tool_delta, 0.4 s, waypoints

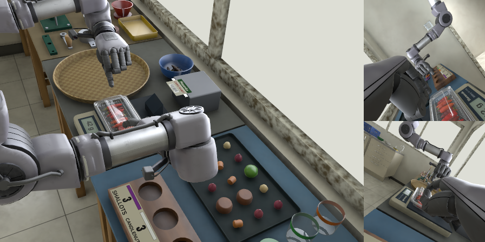R -63 595 590, -33 88 35, -41 -47 78, 0, tips 33 78 94, 26 110 122, 5 40 64, -11 37 59, -27 36 54. L -148 544 777, 23 82 -52, -33 57 75, 0, tips 21 -44 81, 20 -46 124, 5 -43 74, -11 -40 66, -27 -37 59. Base. Camera 1432, 4 65 76, 100 -6 0

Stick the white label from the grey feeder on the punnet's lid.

R500500500t501500500i500501500m500500500r500500501l500500500 L493521460501500500500t500500500i500499501m500500500r500500500l500500500 B500500500
